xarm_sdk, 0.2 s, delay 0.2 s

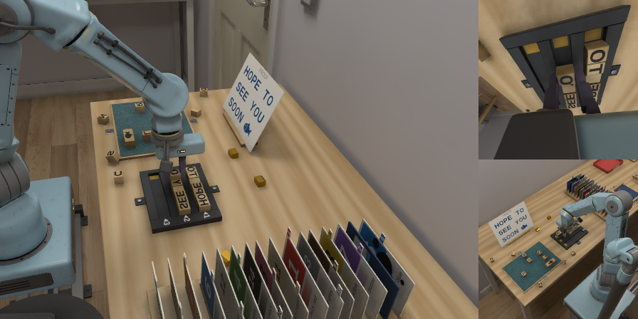R 419 -45 33, 0 0 -100, 100 1 0, 23. Camera 303 -829 632, 27 77 -58, 95 -30 5
arm.set_servo_cartesian([418.5, -44.8, 33.0, 180.0, 0.0, 90.6])
arm.set_gripper_position(272)

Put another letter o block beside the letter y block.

arm.set_servo_cartesian([418.7, -46.6, 19.5, 179.9, 0.0, 90.6])
arm.set_gripper_position(204)
